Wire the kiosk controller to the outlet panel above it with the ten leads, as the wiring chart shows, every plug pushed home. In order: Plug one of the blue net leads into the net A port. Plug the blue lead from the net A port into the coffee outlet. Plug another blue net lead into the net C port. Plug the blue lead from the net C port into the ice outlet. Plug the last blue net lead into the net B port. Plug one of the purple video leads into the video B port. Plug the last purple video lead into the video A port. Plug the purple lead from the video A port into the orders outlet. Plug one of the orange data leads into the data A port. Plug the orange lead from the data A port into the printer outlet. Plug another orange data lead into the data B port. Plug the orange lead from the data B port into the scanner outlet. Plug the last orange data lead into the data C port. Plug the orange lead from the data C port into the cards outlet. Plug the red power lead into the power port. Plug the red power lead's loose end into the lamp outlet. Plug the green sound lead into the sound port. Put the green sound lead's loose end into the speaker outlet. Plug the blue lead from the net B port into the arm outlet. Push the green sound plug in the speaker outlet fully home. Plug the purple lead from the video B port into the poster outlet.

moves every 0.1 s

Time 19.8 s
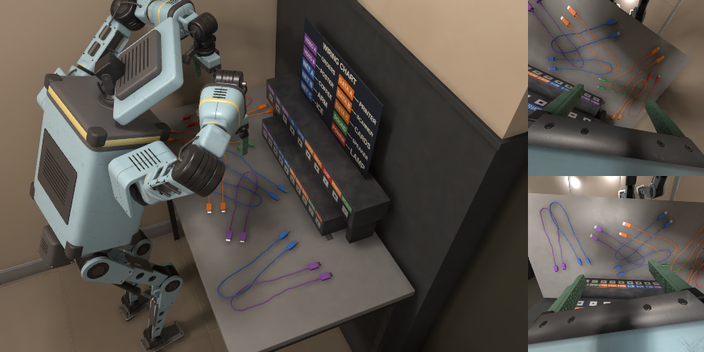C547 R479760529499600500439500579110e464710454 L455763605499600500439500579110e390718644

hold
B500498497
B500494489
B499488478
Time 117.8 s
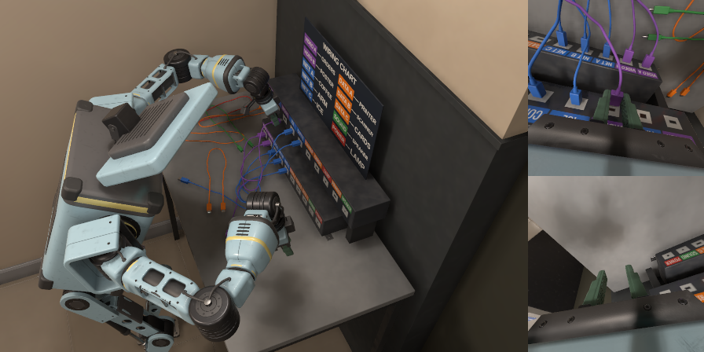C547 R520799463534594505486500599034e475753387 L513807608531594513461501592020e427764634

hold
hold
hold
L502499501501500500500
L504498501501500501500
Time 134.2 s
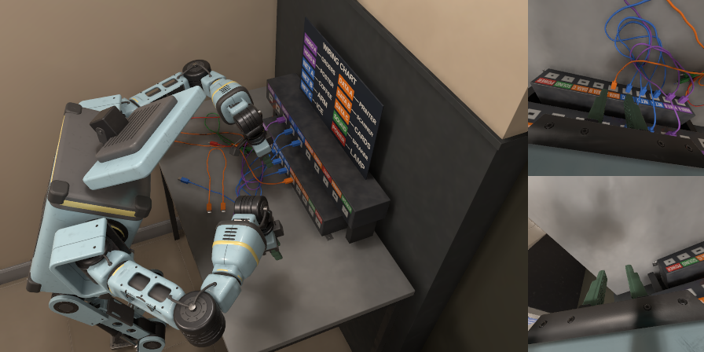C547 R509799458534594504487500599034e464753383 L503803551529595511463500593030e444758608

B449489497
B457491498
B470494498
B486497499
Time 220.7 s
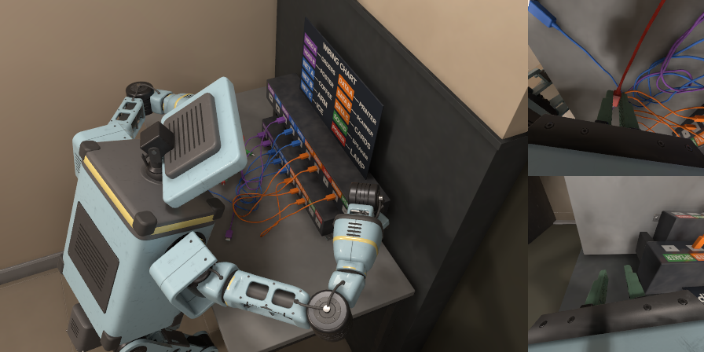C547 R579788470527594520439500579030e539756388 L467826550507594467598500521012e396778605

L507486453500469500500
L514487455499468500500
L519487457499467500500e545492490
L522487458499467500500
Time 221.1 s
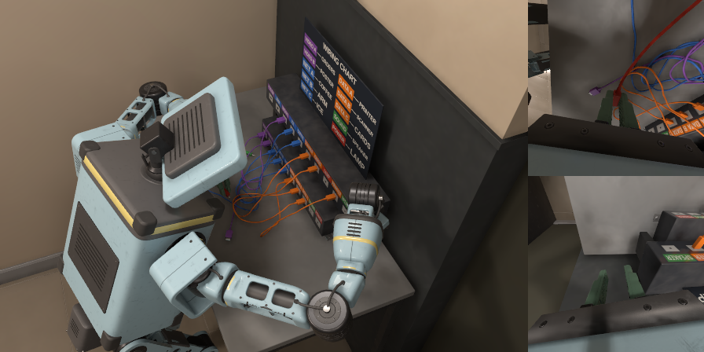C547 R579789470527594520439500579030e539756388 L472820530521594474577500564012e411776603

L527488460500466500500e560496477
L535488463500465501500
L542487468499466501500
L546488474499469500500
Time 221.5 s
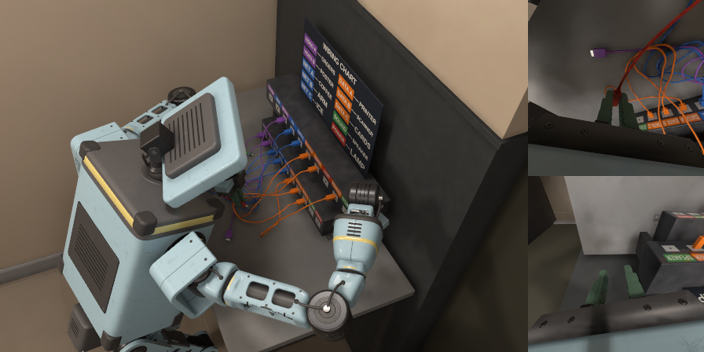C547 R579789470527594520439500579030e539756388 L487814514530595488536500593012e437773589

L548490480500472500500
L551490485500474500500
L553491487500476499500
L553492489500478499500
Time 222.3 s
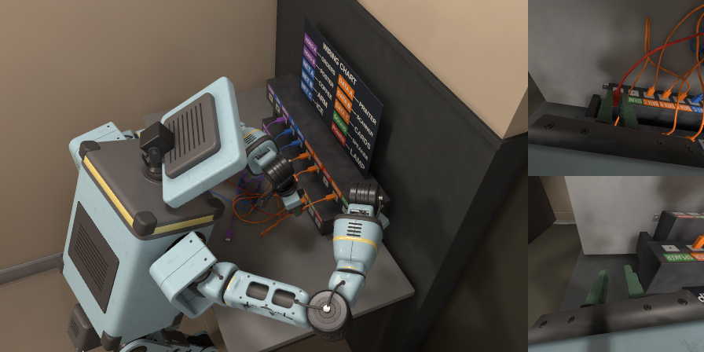C547 R579788470527594521439500579030e539756388 L531809502530595511468500595012e465765554

L523535502500494499500
L514541505
L508542507
L507541509499500500500
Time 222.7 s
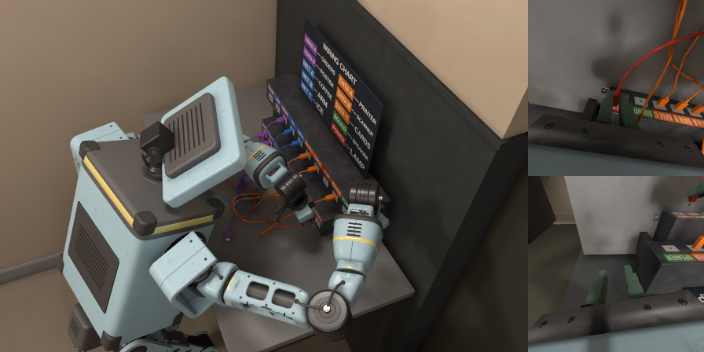C547 R579789470527594520439500579030e539756388 L538825503530595512463500593012e466774550

L505535512
L502523517500500500500
L500512516
L500505508
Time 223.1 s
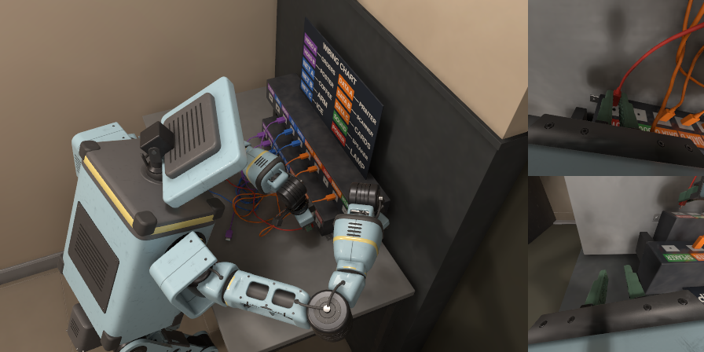C547 R579789470527594520439500579030e539756388 L540836509530595512462500593012e464781553

hold
L500500500
hold
hold
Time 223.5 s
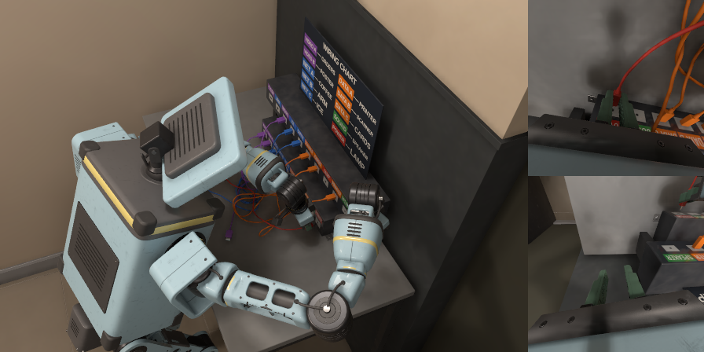C547 R579789470527594520439500579030e539756388 L540836510530595512462500593012e464781553

L502499501500500499500
L504499502
L505500502
L505500502
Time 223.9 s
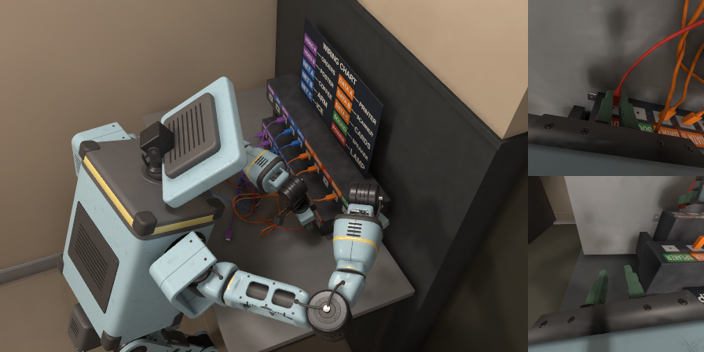C547 R579789470527594520439500579030e539756388 L541836511531594512462500593012e464781553

L506500502
L507500503
L508500504
L509500504
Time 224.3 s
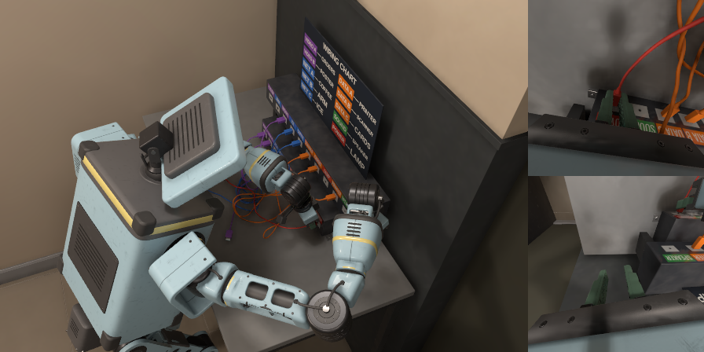C547 R579788470527594520439500579030e539756388 L543836511530595512462500593012e465781551

L509500504501499499500
L509501504
hold
hold
hold
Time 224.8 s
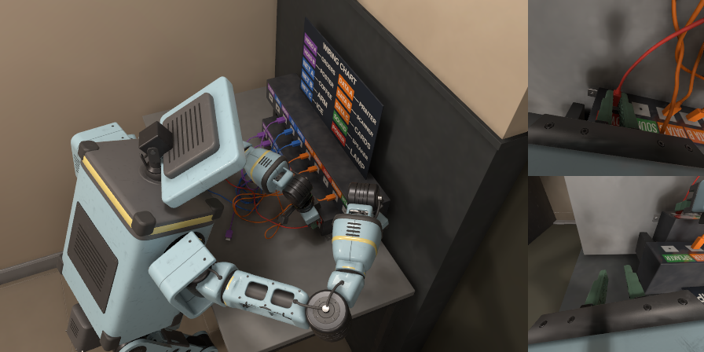C547 R579788470527594521439500579030e539756388 L544836512530595513462500592012e465781549

L501500501
L498500500
L497500500
hold
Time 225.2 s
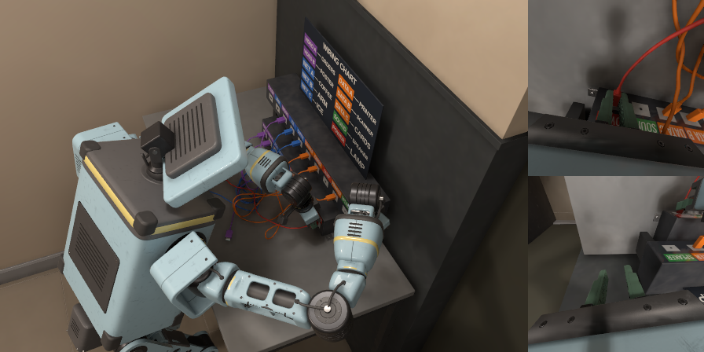C547 R579789470527594520439500579030e539756388 L544836512531594513462500592012e465781551

hold
L497500499500500501500
L497500499500500501515
L497500499500500501514
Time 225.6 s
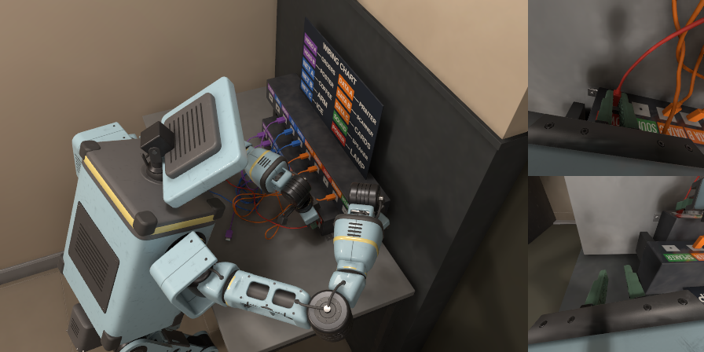C547 R579789470527594520439500579030e539756388 L544836512532594513462500593014e465781551

hold
hold
L500498501
L500488500
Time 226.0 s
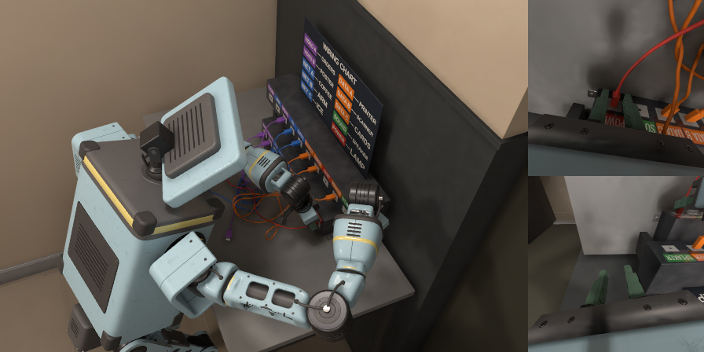C547 R579789470527594520439500579030e539756388 L543836512531594513462500593026e465781551

L497475499
L491461496
L485453494e499474509
L483451493e499471507
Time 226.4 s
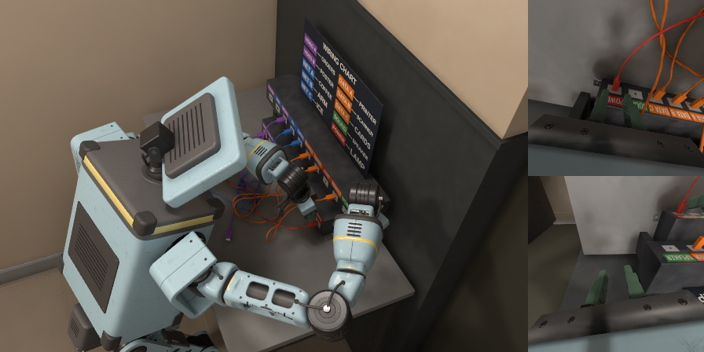C547 R579789470527594521439500579030e539756388 L540820510531594513462500593026e465773554

L482454492
L485463494
L490474496
L495487498
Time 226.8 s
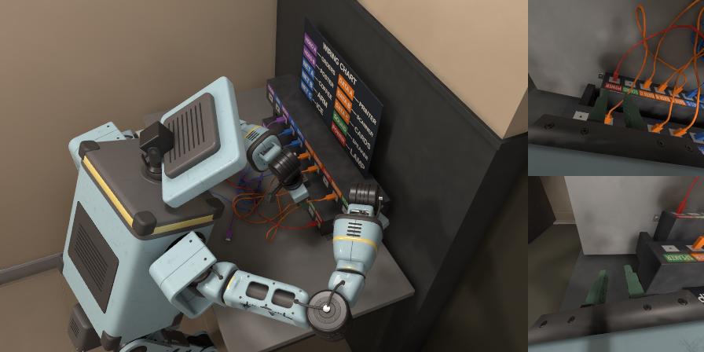C547 R579789470527594520439500579030e539756388 L534804508531594513462500592026e464764556

L498496499
L500500500
hold
B499500499
B495497490
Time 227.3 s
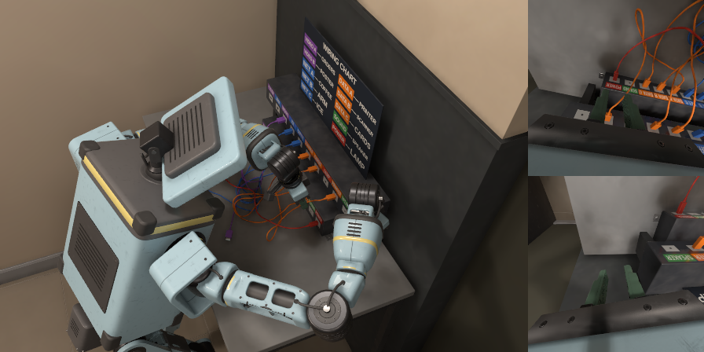C547 R579789470527594520439500579030e539756388 L533803507531594513462500593026e464764555

B488491473
B479486456
B473483444
B471482440
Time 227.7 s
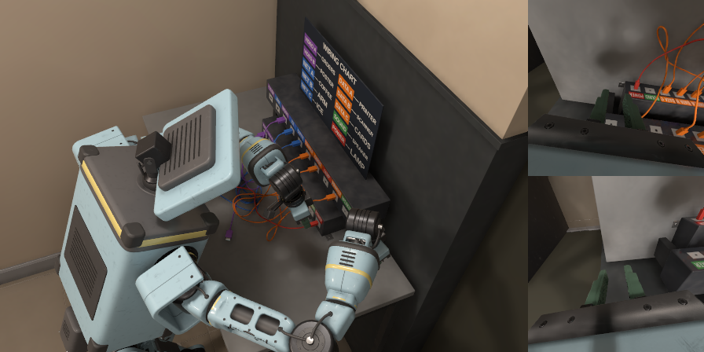C547 R576789442529594517449500586030e526756365 L534803484532594509473500596026e471764540

B473483443
B477485453
B485490469
B494496487
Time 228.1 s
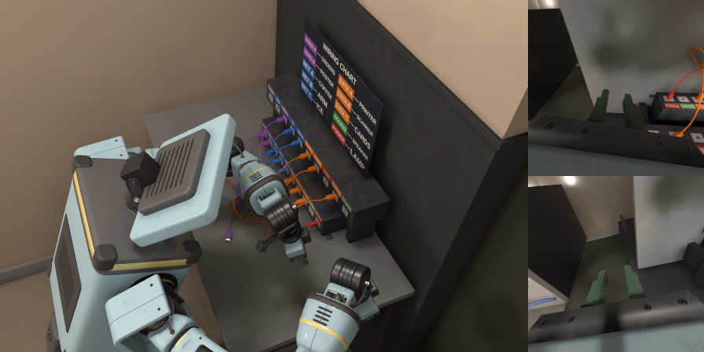C547 R566788407532594513462500592030e506756339 L531803455533594505487499599026e477764520

hold
hold
hold
hold
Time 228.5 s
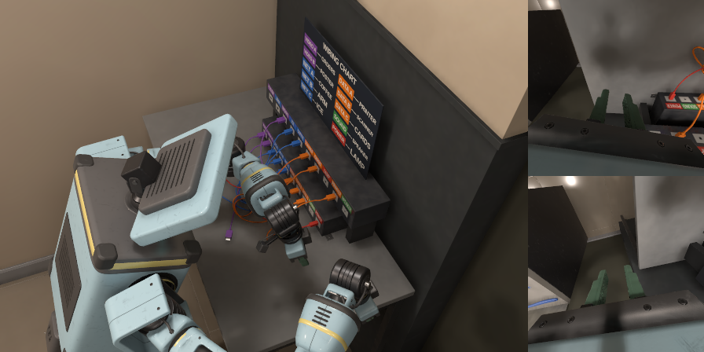C547 R566789408531594513462500592030e506756339 L532803456533594504487500599026e477764520

hold
hold
hold
hold
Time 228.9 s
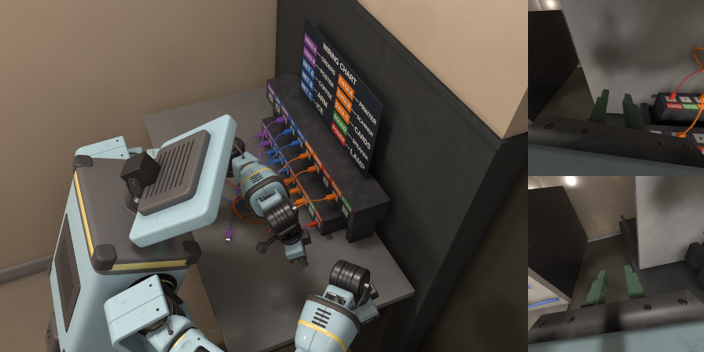C547 R566789407532594513462500593030e506756338 L531803455533594504488500599026e477764520

hold
L495501510500496500500
L489501521500491501500
L483502534499486502500
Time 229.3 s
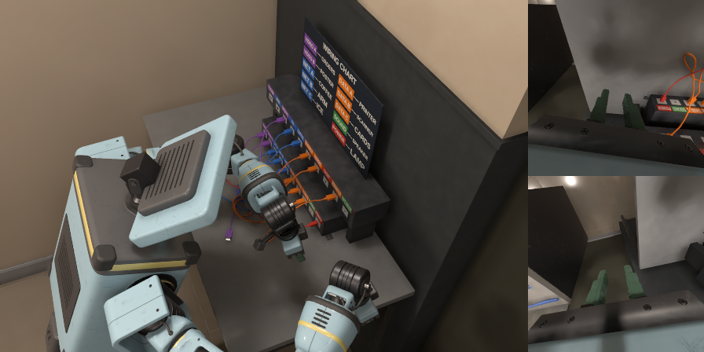C547 R566789407532594513462500593030e506756338 L528803461532595507479500598026e477765524

L479503542499483502500
L477503546500481502500e488496539
L477503548500480502500e485488540
L476503549499480502500e481486542
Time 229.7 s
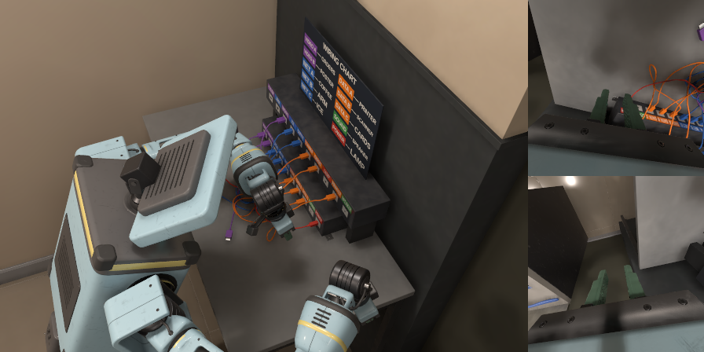C547 R566789407532594513462500592030e506756338 L518805482527595514452500588026e472764540

L476503548499480502500e479487540
L476503548499480502500e477490538
L476503548499480502500e474488537
L476503548499480502500e471490537
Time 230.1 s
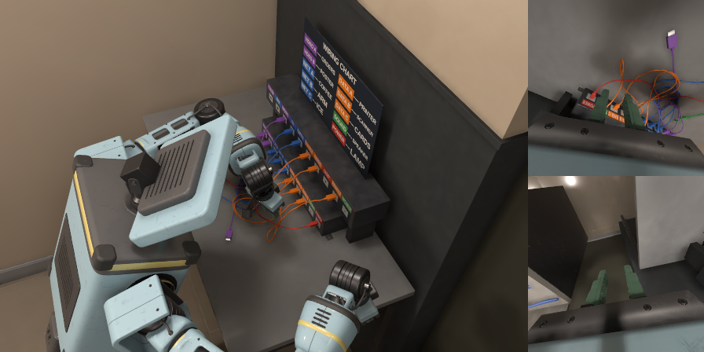C547 R566788407532594513462500592030e506756338 L508806503520596520428501569026e461759557

L476503547498481502500e471496533
L476503547498481502500
L476502548499480502500
L476503547499480502500
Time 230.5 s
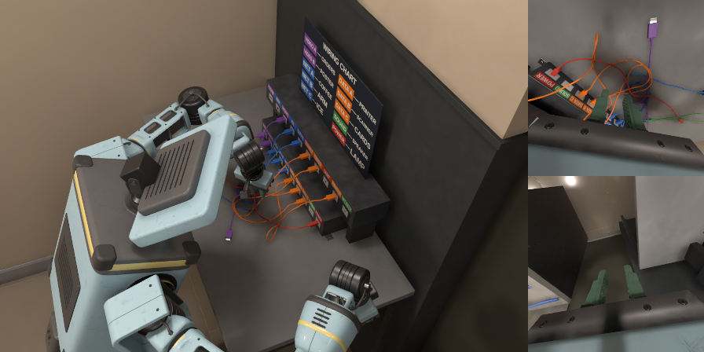C547 R566789407532594513462500592030e506756338 L497807523511597522411500545026e448759572

L476504547498480501500
L476504547498480501500
L476503548499480501500e460503522
L476503547499480501500e458501520
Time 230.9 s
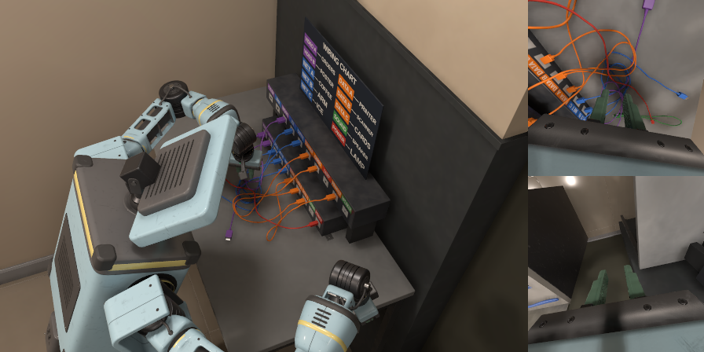C547 R566789407532594513462500592030e506756338 L487809544504598521401500516026e431761583

L477503545498481500500e458504517
L480502540498483500500e463505513
L483501533499486500500e472503508
L487502524500490500500e479501505
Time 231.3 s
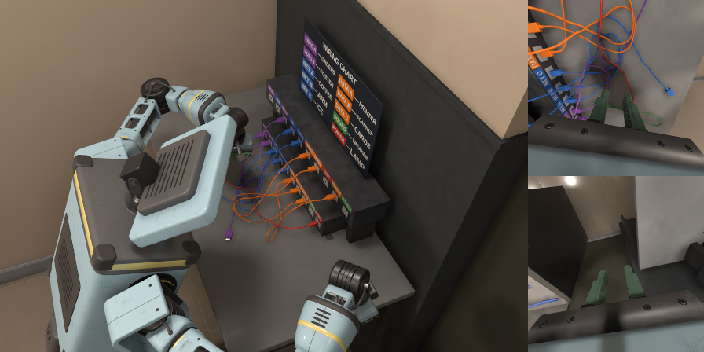C547 R566789407532594513462500592030e506756338 L478810560499598519400500492026e415763589

L492501517500493500500
L496500509500496500500
hold
L500500500
hold
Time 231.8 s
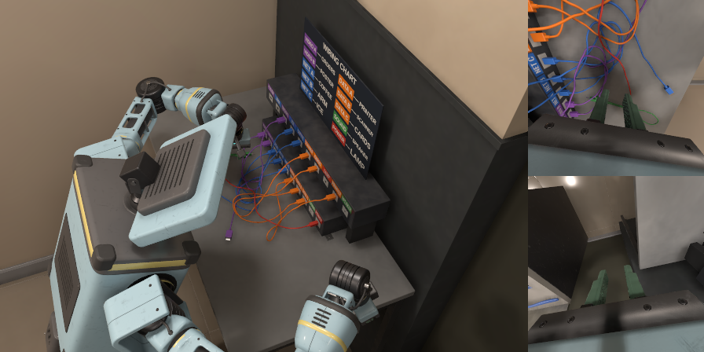C547 R566789407532594513462500593030e506756338 L477810563498598519401500487026e410763590

L500500501
L496501509501497501500
L491501518502492501500
L486502528503488501500
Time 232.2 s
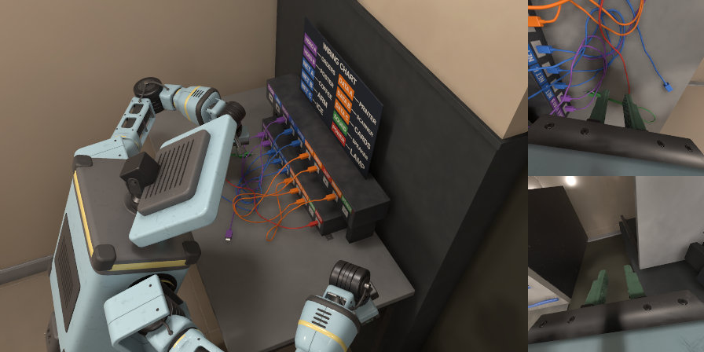C547 R566789407532594513462500593030e506756338 L474810569495598520402500480026e408763590

L482502536505485501500
L480503541506483502500
L479503542505482502500
L480502540505483502500
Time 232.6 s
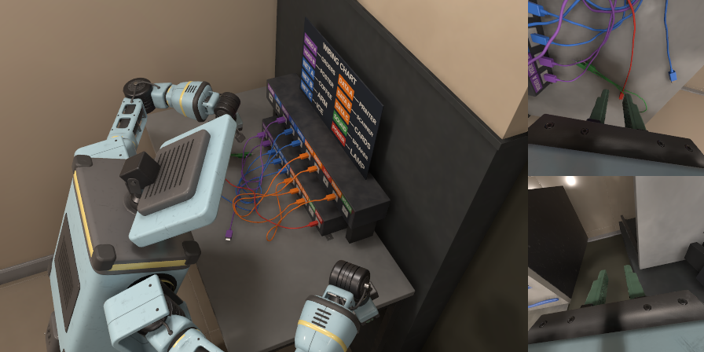C547 R566789407532594513462500592030e506756338 L465811586487596525410500456026e399765592

L482501536505485502500
L486501528504488502500
L490501519502492502500
L495501510501496501500
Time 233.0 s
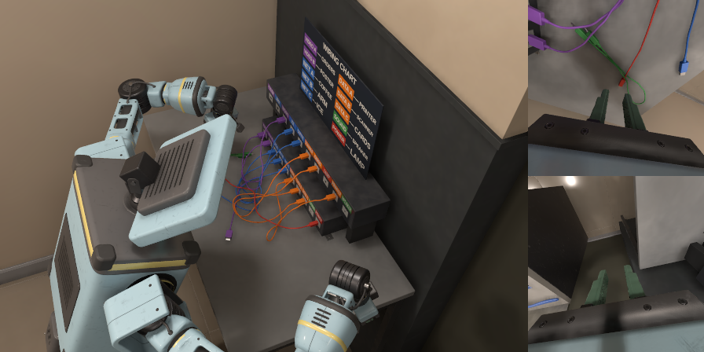C547 R566789407532594513462500593030e506756338 L460812597480594527419499442026e395766592

hold
hold
hold
L494505504501502500500
L487512508501504500500
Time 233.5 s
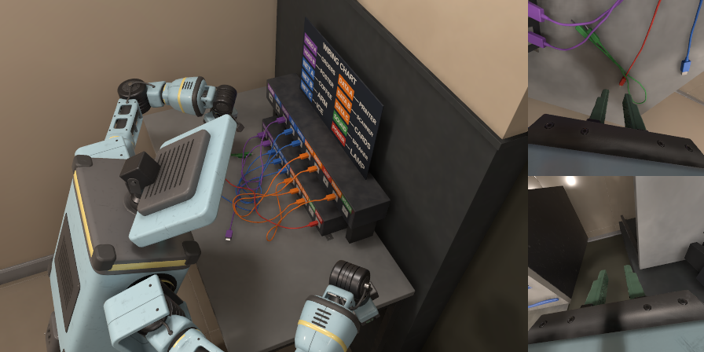C547 R566789407532594513462500593030e506756338 L459813598480594528418500443026e393766592

L479519512500507500500
L475524514500508501500
L476527514500508500500
L480528512500507500500
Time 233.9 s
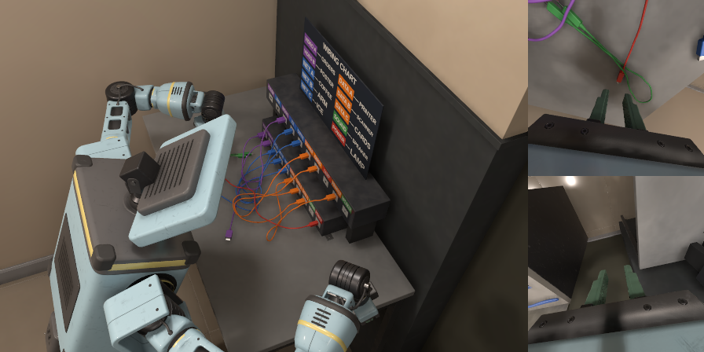C547 R566789407532594513462500592030e506756338 L449822604483594530412500452026e382768591

L488525507500504500500
L496519503
L499510501
hold
